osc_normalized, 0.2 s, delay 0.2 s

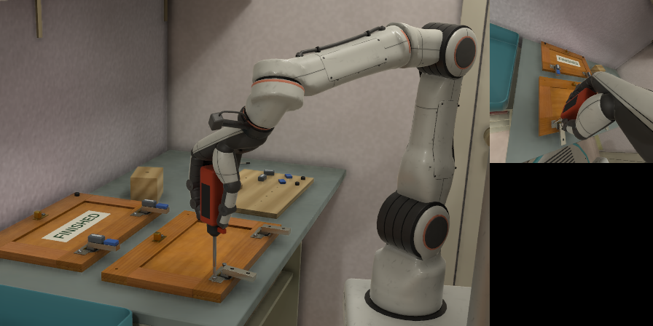R 450 167 957, 2 2 -100, 69 -72 0, 36, tips 21 39 176, 30 95 178, 6 96 178, -18 90 173, -39 93 155. Camera 274 1383 1391, 10 -96 -26, -99 -11 3

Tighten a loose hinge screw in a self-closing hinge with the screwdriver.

[0.000, 0.005, -0.006, 0.000, 0.000, 0.000, 0.69, 0.000, 0.000, 0.000, 0.000, 0.000, 0.000, 0.000, 0.000, 0.000, 0.000, 0.000, 0.000, 0.000, 0.000, 0.000]
